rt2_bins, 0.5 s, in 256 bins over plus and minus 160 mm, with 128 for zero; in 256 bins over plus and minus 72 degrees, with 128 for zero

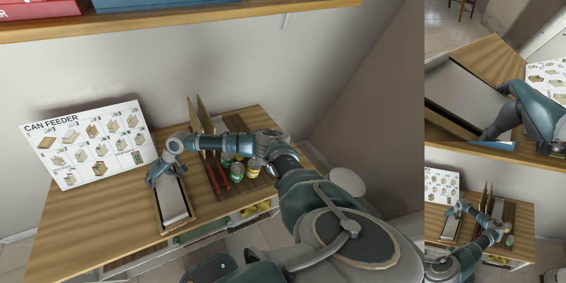R 495 17 866, -1 -3 -100, 1 100 -3, 96, tips 15 -14 122, 21 106 124, 4 108 124, -13 109 121, -28 105 102. Base. Head -25 50. Camera 123 -36 1517, 57 -27 -77, -43 -90 0

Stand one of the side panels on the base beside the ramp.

0 128 128 155 128 128 128 0 128 128 128 128 128 128 128 128 128 128 128 128 128 128 128 128 128 128 128 128
